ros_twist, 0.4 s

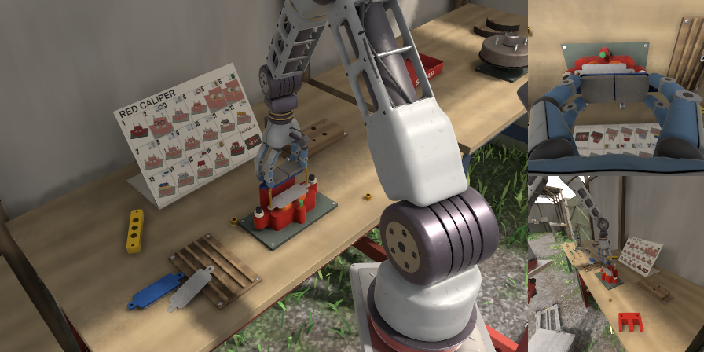R 419 -472 999, 1 1 -100, 74 67 1, 94, tips 19 -57 147, 18 53 147, -18 52 147, -18 -56 146. Base. Camera 420 529 1752, 4 -79 -61, -100 -1 -5

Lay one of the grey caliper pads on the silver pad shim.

twist: {linear: {x: -0.039, y: -0.044, z: -0.036}, angular: {x: -0.01, y: 0.01, z: -0.02}}
gripper: {position: 0.079}
thumb: {thumb_x: 0.000, thumb_y: 0.000, thumb_z: 0.000}
index: {index_x: 0.000, index_y: 0.000, index_z: 0.000}
middle: {middle_x: 0.000, middle_y: 0.000, middle_z: 0.000}
ring: {ring_x: 0.000, ring_y: 0.000, ring_z: 0.000}
cmd_vel: {linear: {x: 0.000, y: 0.000}, angular: {z: 0.000}}
